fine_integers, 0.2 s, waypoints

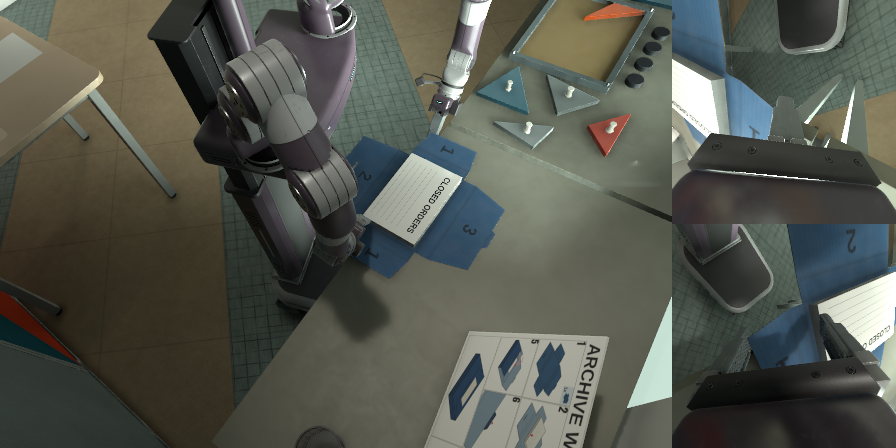R 204 -176 26, -1 55 -83, 38 77 51, 94. L 329 223 -4, -17 -50 -85, 26 81 -53, 0. Base. Camera 421 -655 1029, -24 44 -87, 95 30 -11
20373,-17593,2628,-5526,-28429,-8562,9399,32912,22318,-384,-4625,-28970,8309,0,0,0,0

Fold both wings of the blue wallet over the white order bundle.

20472,-17247,4324,-5407,-28425,-8515,9352,32844,22039,1319,-4616,-28909,8449,0,-3,-17,1
